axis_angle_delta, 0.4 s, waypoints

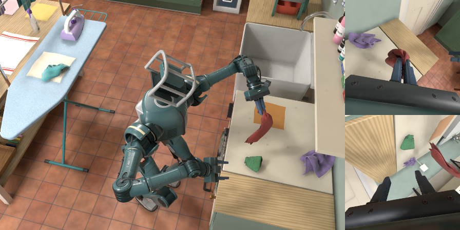R 470 -93 1051, 46 70 -55, -56 71 44, 60. L 464 218 1178, 66 -34 -67, -45 -90 1, 6. Base. Camera 739 -856 2458, -37 49 -79, 79 61 0

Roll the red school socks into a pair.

right position: -1.5 5.6 0.0; rotation: -0.24 -0.63 0.74 15.2
left position: -0.1 0.3 0.0; rotation: -0.40 -0.26 -0.88 0.3; gripper: 0.7
base: 0.0 0.0 0.0
